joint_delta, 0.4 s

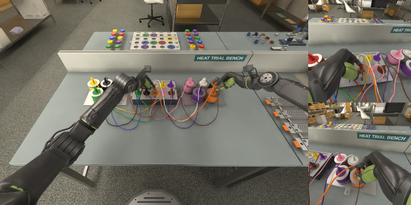R joints 68 58 -83 70 118 -30 7, 613 -322 100, 8 61 -79, 99 -10 3, 2, tips 14 33 124, 16 55 126, 6 45 62, -10 43 56, -22 42 51. L joints 42 13 -40 81 29 -56 63, 619 -1 86, 9 -62 -78, -98 -17 2, 1, tips 14 -34 124, 17 -57 125, 7 -45 62, -10 -43 56, -22 -42 51. Torso joints 426. Base. Head 0 50. Camera 98 -1 591, 64 0 -77, 0 -100 0

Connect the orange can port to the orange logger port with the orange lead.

R514507490517481498527508t499494500i499506500r500499501l500500500 L504500502510501483504529t500519500i498478500m500499510r500502510l500503506 B500500500
